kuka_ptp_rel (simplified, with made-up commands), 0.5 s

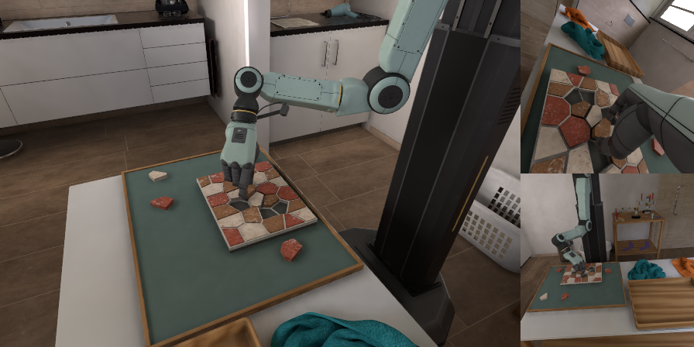R joints 23 4 95 37 -91 -76, 508 -40 51, 1 1 -100, 55 84 1, 24, tips 19 26 148, 20 85 150, 8 53 76, -14 51 68. Torso joints 693. Base. Camera 713 590 554, -30 -77 -57, -93 37 -1

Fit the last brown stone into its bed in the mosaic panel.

PTP_REL {A1 0.05, A2 -0.05, A3 -1.38, A4 0.01, A5 1.11, A6 -0.90}
GRIP(8.7)
